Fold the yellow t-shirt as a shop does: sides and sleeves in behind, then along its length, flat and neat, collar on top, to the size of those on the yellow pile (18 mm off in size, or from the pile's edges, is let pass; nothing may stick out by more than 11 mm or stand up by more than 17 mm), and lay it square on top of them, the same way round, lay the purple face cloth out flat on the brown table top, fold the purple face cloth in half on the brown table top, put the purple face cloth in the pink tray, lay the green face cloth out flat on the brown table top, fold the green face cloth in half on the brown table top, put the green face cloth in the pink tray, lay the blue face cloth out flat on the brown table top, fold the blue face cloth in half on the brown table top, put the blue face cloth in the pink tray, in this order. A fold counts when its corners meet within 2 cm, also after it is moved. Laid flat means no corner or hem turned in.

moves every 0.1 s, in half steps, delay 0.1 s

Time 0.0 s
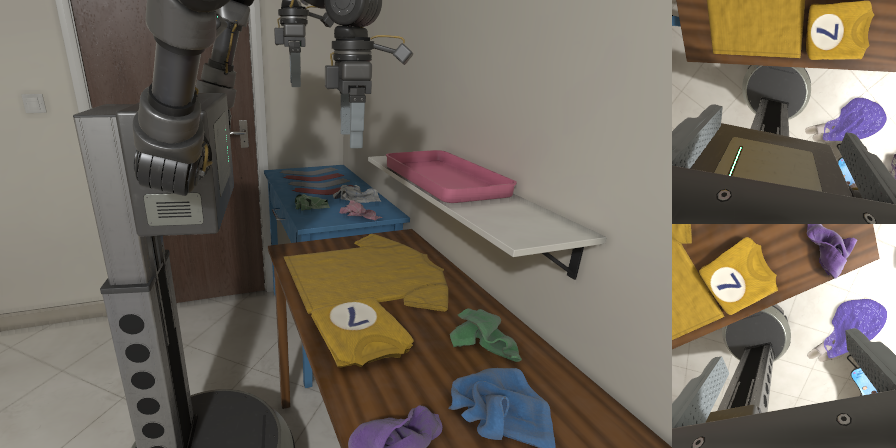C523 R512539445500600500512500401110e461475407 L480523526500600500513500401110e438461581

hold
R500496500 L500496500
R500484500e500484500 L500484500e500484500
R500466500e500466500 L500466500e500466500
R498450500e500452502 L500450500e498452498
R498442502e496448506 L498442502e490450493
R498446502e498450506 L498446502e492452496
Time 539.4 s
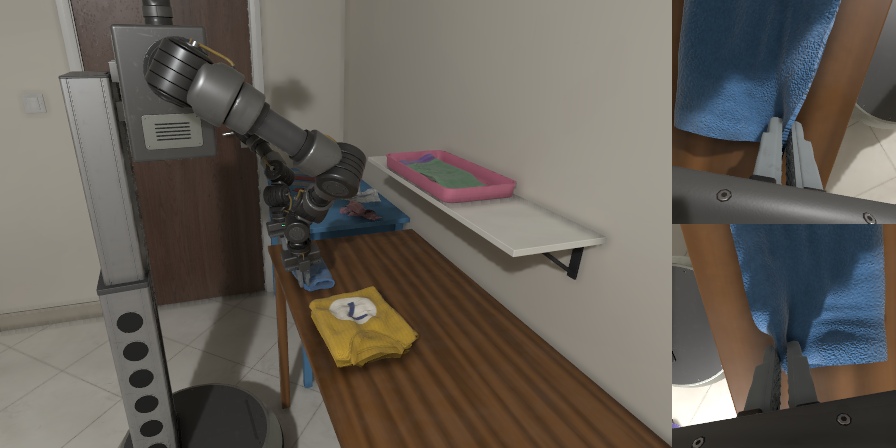C523 R481671545506598521594487533008e508565489 L464672595517598487406512467006e424570651

R514452503 L513452500499500496500
R516444501503500497500e525460496 L517444499501500496500
R521440501504500495500 L519440500501500496500
R526432498504500495500 L526430498502500494500
R528430497502500494500 L529428495500502494500e523462512
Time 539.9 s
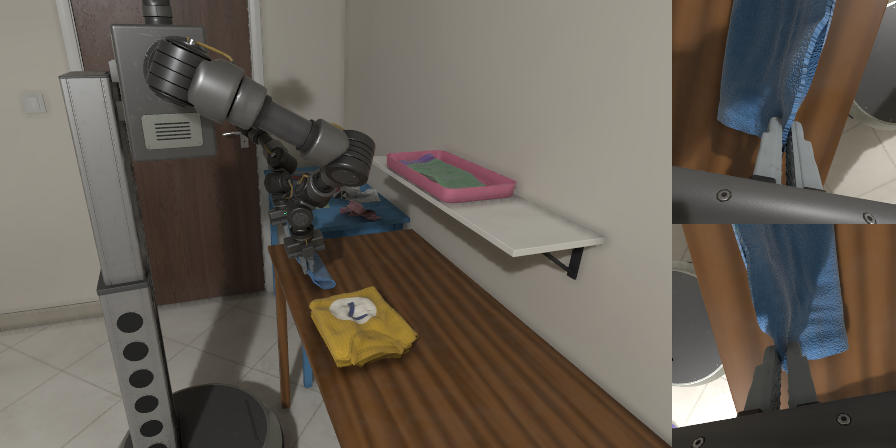C523 R485659546509597523593484532008e514557488 L468659595520597487407515467006e425564654

R532424494502502494500 L534424492501502492500e531456508
R534424492503502492500 L539424492501502492500
R537422491504500493500 L540422492501500492500
R539422492504500493500e525436483 L540422492502500494500
R540420494504500493500e523430487 L542422493503502492500
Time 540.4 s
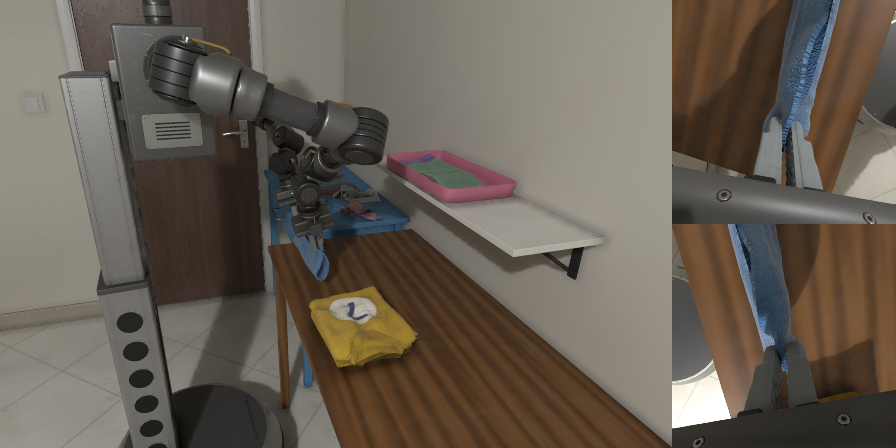C523 R493640544514596526592478531008e520544484 L476640594526596488408521468006e432554657

R540422494503500492500 L542422493503502492500
R537422496502500494500 L542420495501502492500
R537420498504500495500 L541420497501500492500
R537420496504500493500 L541420497501500492500
R539420496503500492504 L540420494501502492500
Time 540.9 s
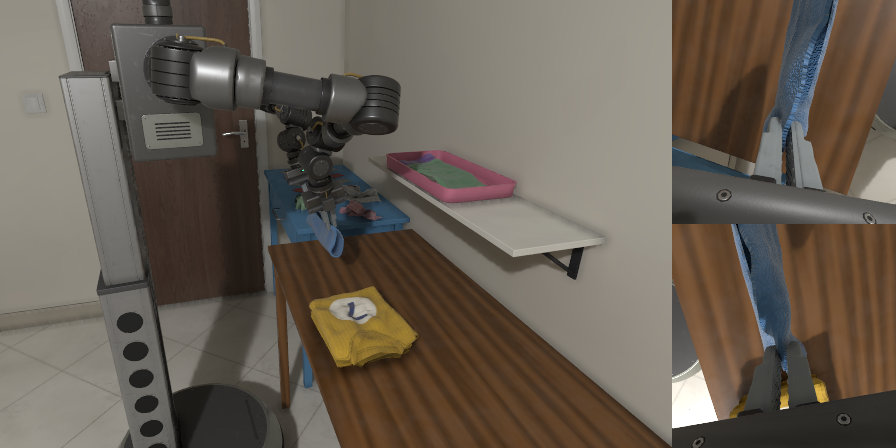C523 R503620543519594529591472530008e525528480 L486621593532594488409527470006e440542656

R541418497503500492500e508428482 L542418495501502492500
R539420498504500493500e507428479 L541422497503502492500
R539420498504500493500 L542420499503502492500e527428494
R541422497504500493500 L543422498501502492500e523418495
R543422498503500492500 L546420496501502492500e519422494
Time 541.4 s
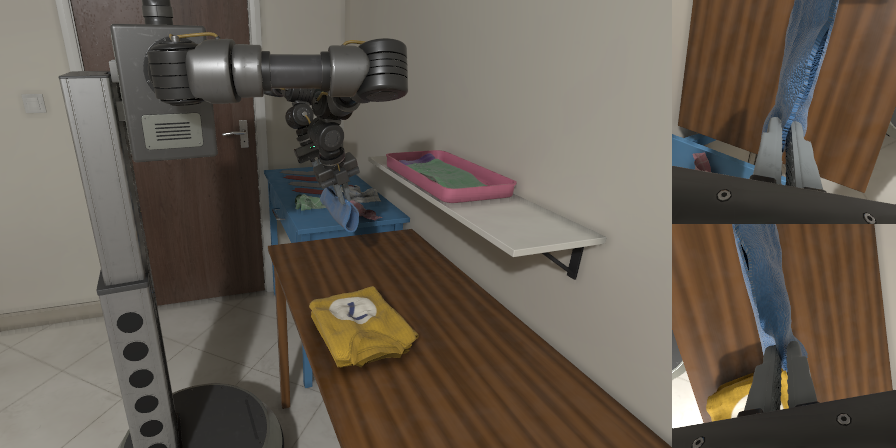C523 R512600542524592532589466529008e527510474 L497601592538592489410534471006e447528655

R543424498503502492500 L546424496500500494500e516438491
R542422499504502493500 L547424499501500492500
R547422499504500493500 L547424499501502492500
R547424499504500493500 L549426498501502492500
R551424498504500493500 L551424498501502492500
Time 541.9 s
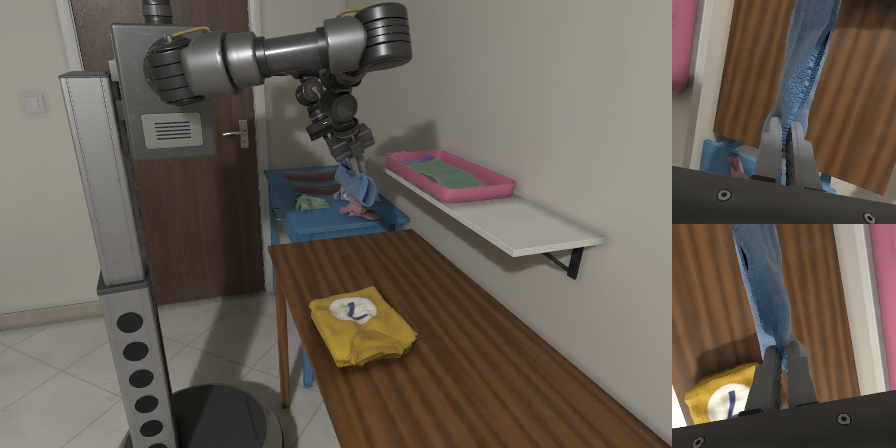C523 R523581542530589534587460528008e526496466 L508582591544589489412539472006e451512653

R551426498505500491500 L556426498501502490500
R554430497503500491500 L556428498503502491500
R556432498503500491500 L558432498503500491500
R559432499503500491500e487466475 L559432499501500490500
R561432499503500491500e487466477 L561432499501500490500
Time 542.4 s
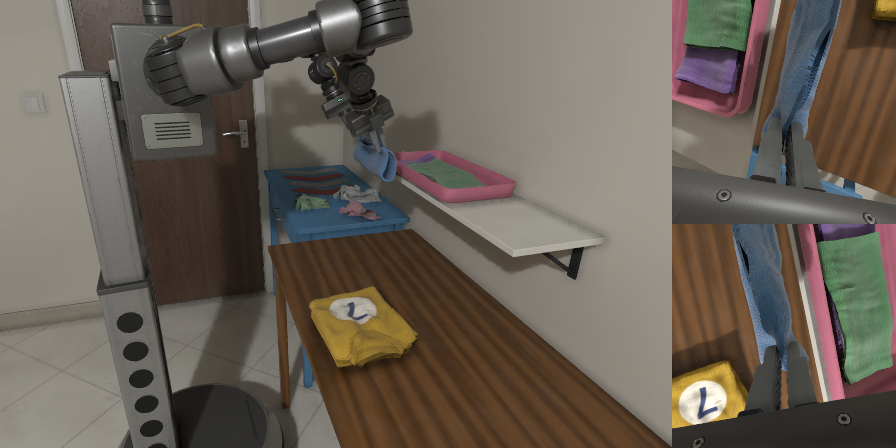C523 R536563541535586537584454527008e523487458 L522563591549586489415545474006e454502648

R562432498503500491500 L562434498503500491500
R566436499503500491500 L566438499504500489500e518460466
R570446500504500489500 L572446499504500489500
R579462503504502489500 L579462503504500489500
R585478505504502489500 L585478505504500489500
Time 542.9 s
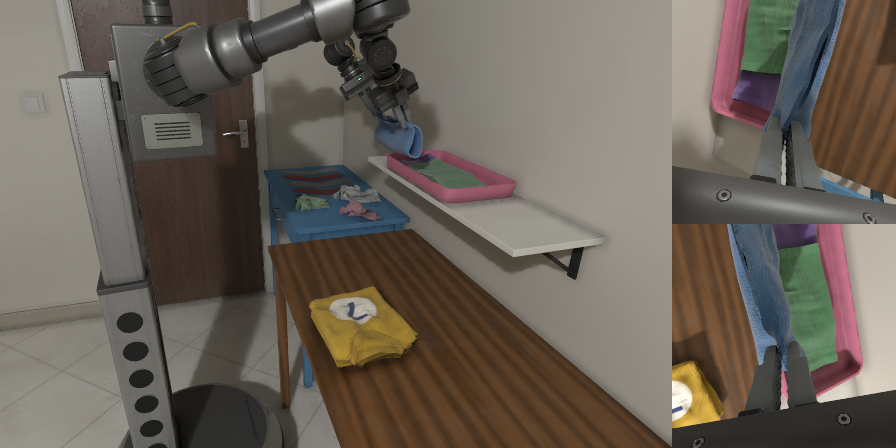C523 R552547541542582539581447526008e521481454 L538548591556582491419553475006e458493641

R590492507504500487500 L590494509503500486500
R590500509504500487500e506518506 L592502510503500486500
R586504508504500487500e508518513 L587508510504500487500
R581506510504500487500e508518515 L581506510504500487500
R573508510504500489500 L573510510504498489500
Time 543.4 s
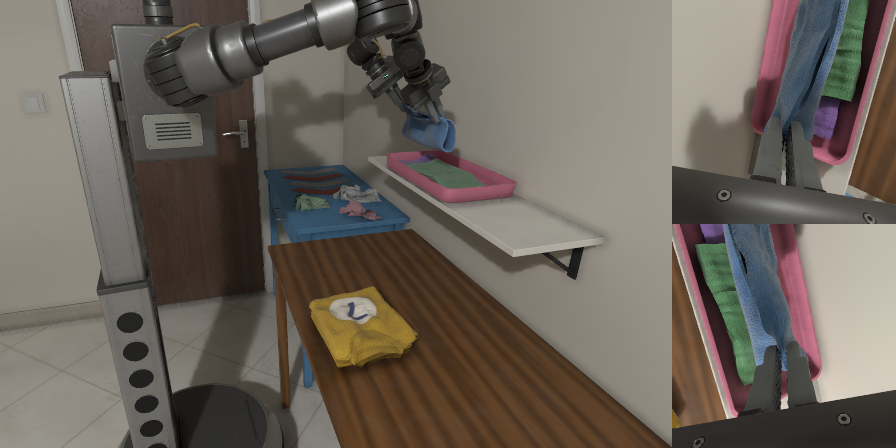C523 R574544543549576542575439524008e522484455 L560546592563577493424561477006e465494631

R568510510503500491500 L566512510503498491500
R560512510503500491500 L559514511503500491500
R554512510503500492500 L553514511503500491500
R544512508503500492500 L546514509
R535508508 L536512506502500494500
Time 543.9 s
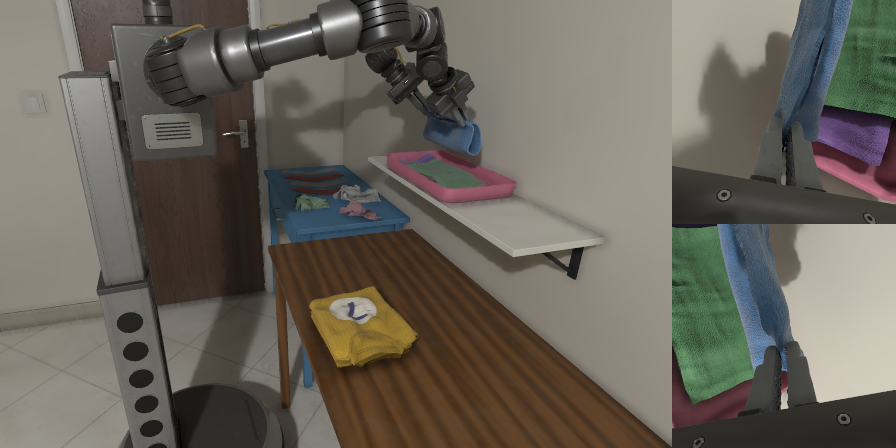C523 R591547545555572544570433522007e524490460 L576548595569572495429567479006e470499620

R526508504501500496500 L526508504
R518504504501500496500 L518504504501500496500
L508502503
hold
hold
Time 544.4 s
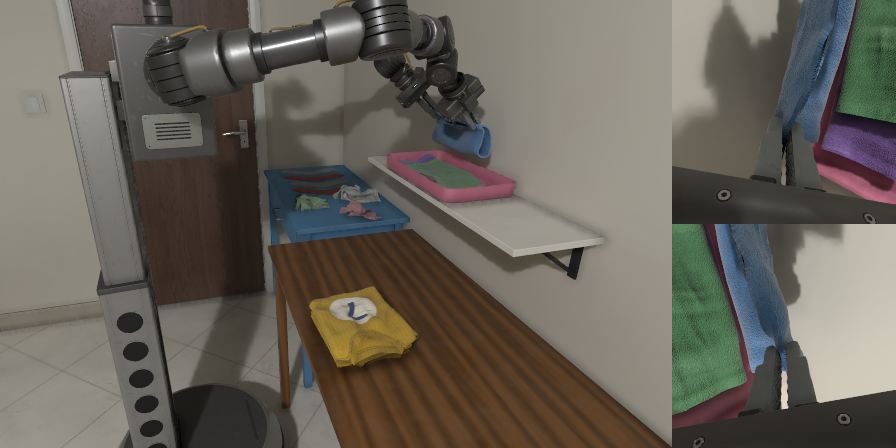C523 R597549546557569544568430521007e525493463 L583550596571570495431569479006e473501614

hold
R500500500
hold
hold
hold
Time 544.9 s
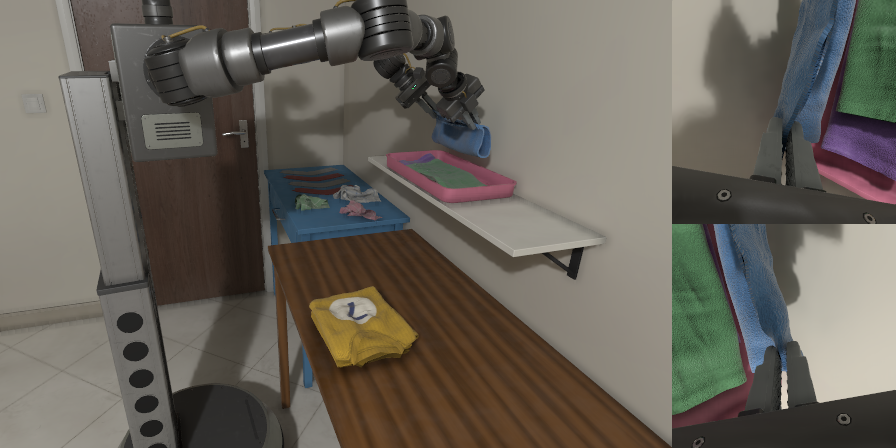C523 R597549546557569544568430521007e525493463 L582550596571570495431569479006e473501614

hold
hold
R498504499500500500500 L500504500
R498512499 L500510500
R501522498499500502500 L500518500499500502500
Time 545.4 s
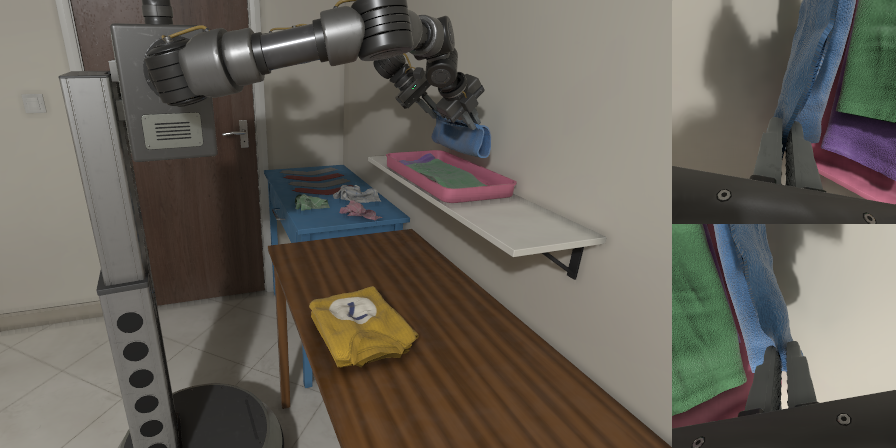C523 R597549546557569544568430521007e525493463 L582551596571570495431569479006e473501614

R501528498499500504500 L500522500
R501534498499500504500 L500528500497500501500
R500538500499500504500 L498534499497500501500
R496542499499500504500 L494538500497500503500
R492542497498500506500 L490538499499500504500
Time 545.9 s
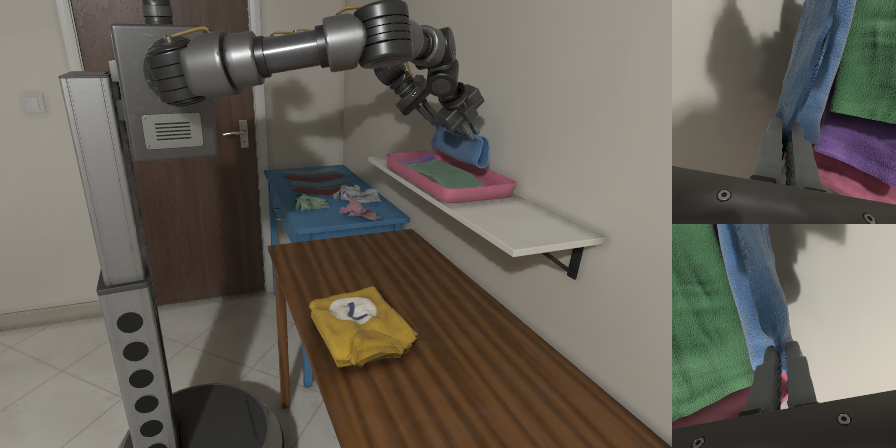C523 R597557546555571544570433522007e526497464 L582557596570571494430568478006e473505614

R487538496498500506500e501510498 L486536497498500506500
R481536494498500506500 L479536493498500506500
R475534492498500506500 L475536492498500506500
R473534491498500506500 L473534493498500506500
R473532493498500506500 L473532491497500508500
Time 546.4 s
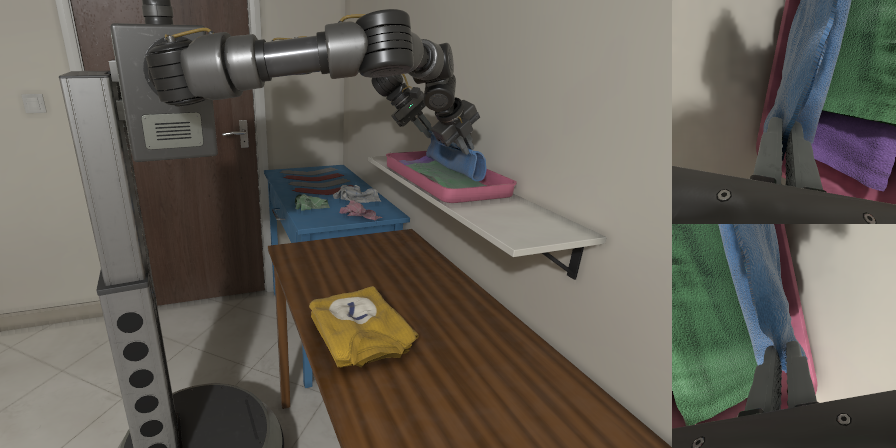C523 R594566545551575543574436523007e526501464 L579566595567574493427564477006e473510616

R473532493498500506500 L473532491497500508500
R475532492498500506500 L473532491498500506500
R473532491498500506500 L471532492498500506500
R475530492498500506500 L471532492498500506500
R475530494498500506500 L473532493
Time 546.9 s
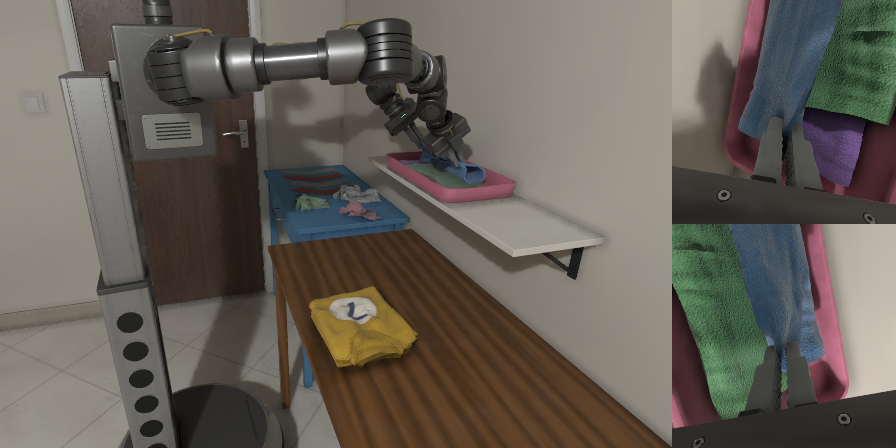C523 R587575543548578541576440524007e527504461 L572574593563577492424560476006e471514621

R477528494 L477530492499500504500
R479526493 L481526494
R485518495499500502500 L485520495
R491512495 L489512496499500502500
R496506499 L494506498
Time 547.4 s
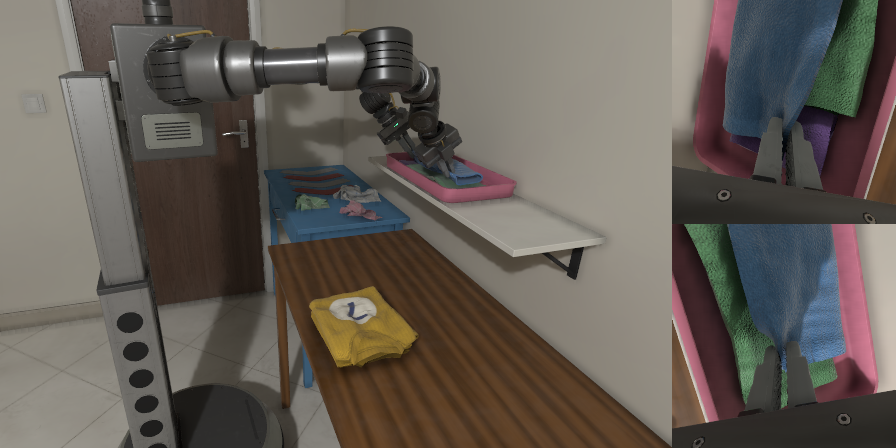C523 R582581541546579541578443524007e527507459 L567581591561579492422558475006e470518625

R498504499
hold
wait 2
R496500499 L496502499
R492502497503500499500 L494504498501500498500
R491504497 L492506499
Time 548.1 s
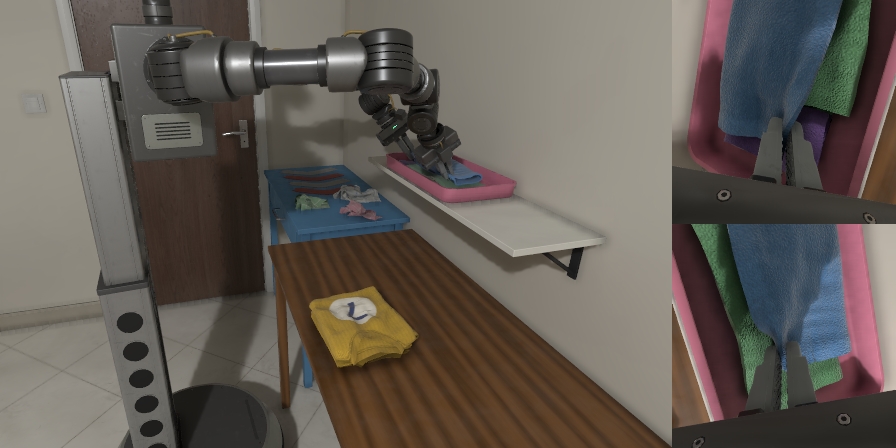C523 R581582541545580540578443525007e527508458 L566582591560579491422557475006e469518625

R488506498503500499500e499498491 L490506499501500498500
R490504499501500498500 L492504499
R490502499501500498500 L492504497
R494502498
hold
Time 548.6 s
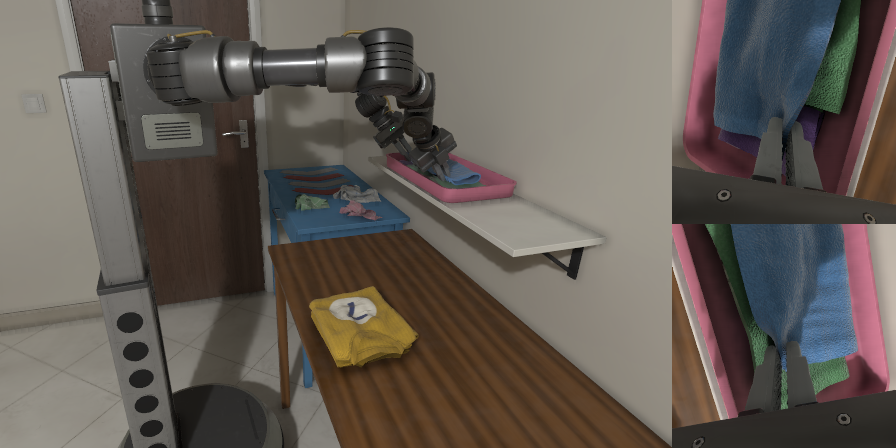C523 R579583540546578542578441524007e527508456 L564583591562578492423558476006e468519627

hold
hold
hold
R498500499501500498515 L498500499501502498516
hold
R500500500500500500500
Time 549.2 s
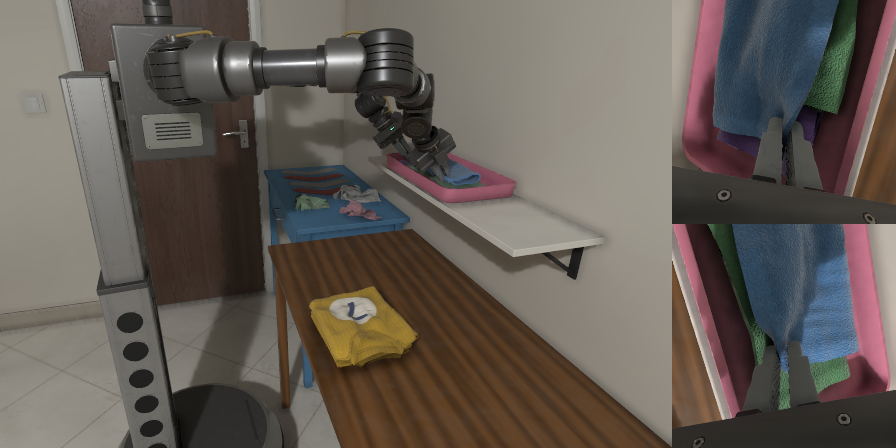C523 R579583540547578542577441523017e526508456 L564584590562578492423559476006e468520627

hold
hold
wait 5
R496498499 L498498499
R492494497499500502500 L494494500501500503500
R487488496 L488488498
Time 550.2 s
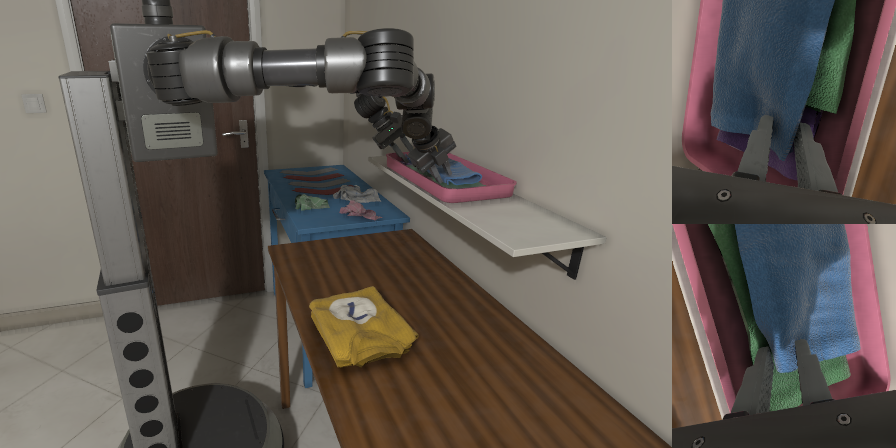C523 R579583540547578542577441523022e526508456 L564584590562578492423559476022e468520628

R483484494499500504500 L482482496499500504500
R483478494496500505500 L482478496498500506500
R486474497495500509500 L485474495497500509500
R492472499496500511500 L489472496497500509500
R496474499498500512500 L492472497496500511500
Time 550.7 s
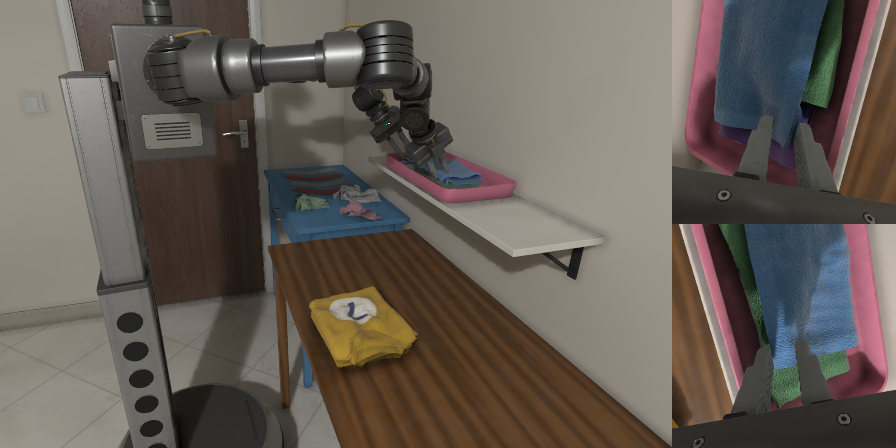C523 R575579539544581540580445525022e526504455 L560579589559580491420556476022e468516629

R498470499497498509500 L494470498498500512500
R498472499497500509500 L497468497498500512500
R500470500497500509500 L499470497497500509500e509468480
R500470500497500509500 L500470500497500509500
R499472502497500509500 L497474501497500508500
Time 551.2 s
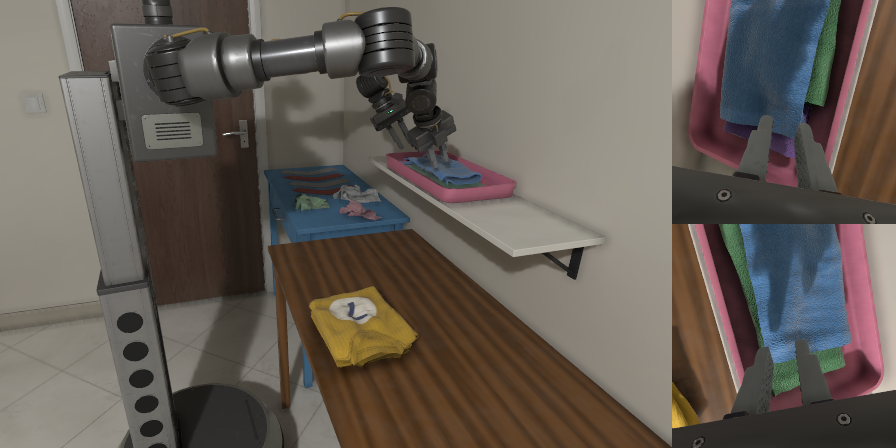C523 R575572539536585538584453526022e526499457 L559572589551585489416547475022e469509625

R497478501 L498480499498500506500
R500486500499500504500 L500488500499500504500
L500494500
hold
hold
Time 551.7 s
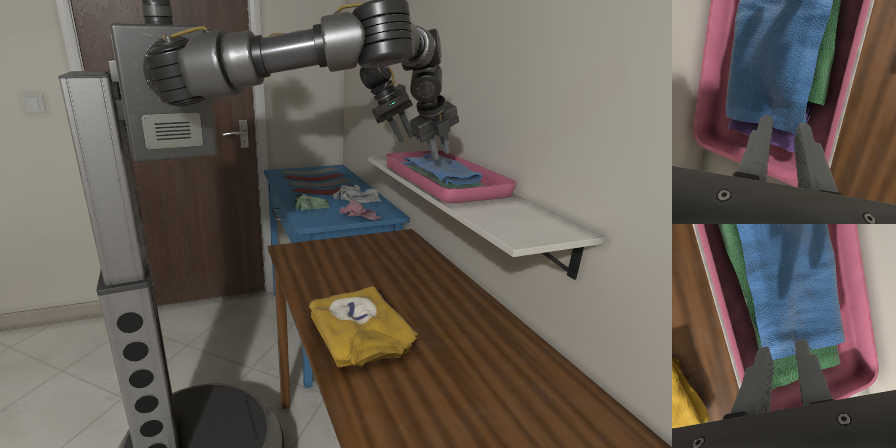C523 R575567539532587537586457527022e525496459 L559568589547587488414543474022e470505622

hold
R504506501497502501500
R509512503493502502500
R515520505491504503500
R519522506490504505500
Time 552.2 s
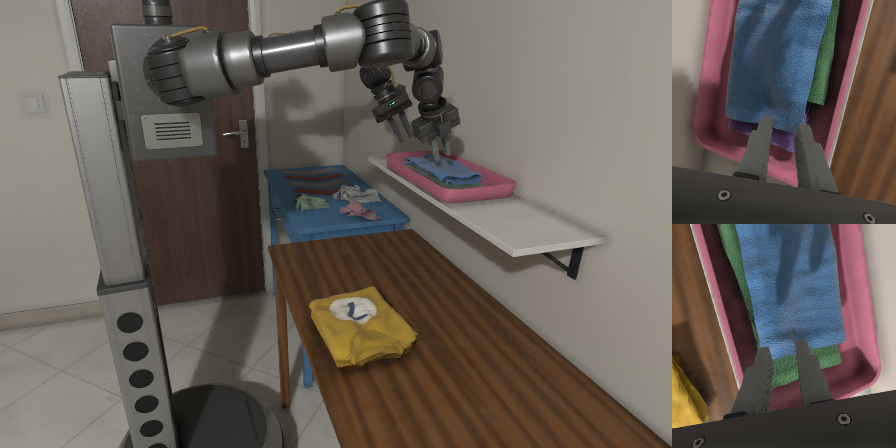C523 R576569539531589534587459527022e526496461 L559568589547587488414543474022e470505622

R519524506488504504500
R519522506488504504500
R517520506491504503500
R514516503492504504500
hold
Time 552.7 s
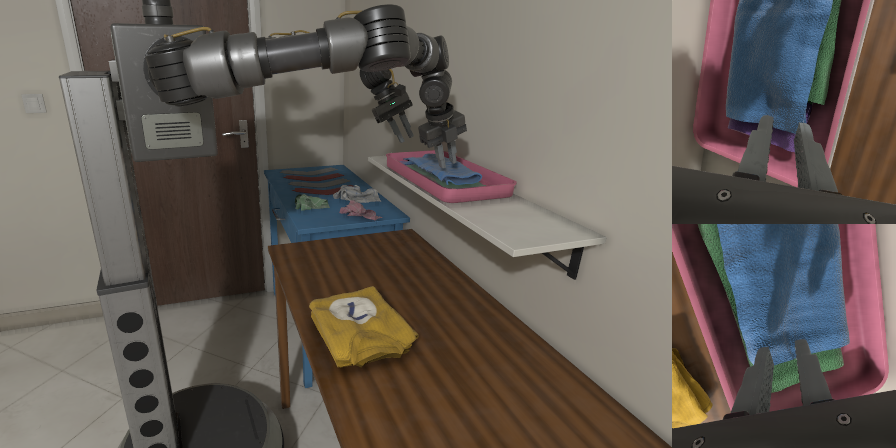C523 R581575541529593525590465528022e526498473 L559568589547587488414543474022e470505622

R502502501
R500500500
hold
hold
R501502498498500499500
R501504496
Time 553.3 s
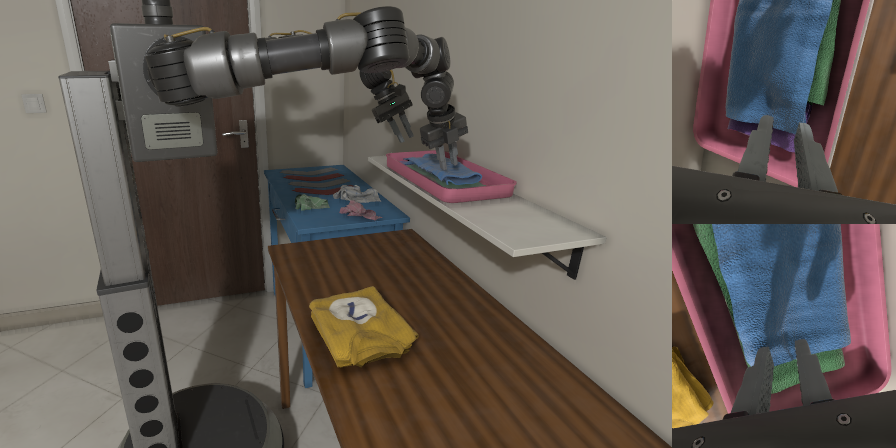C523 R581576541528593524590466527022e526498476 L559568589547587488414543474022e470505622

R499508496
R500510494
R500512494
R501512496
R503512499
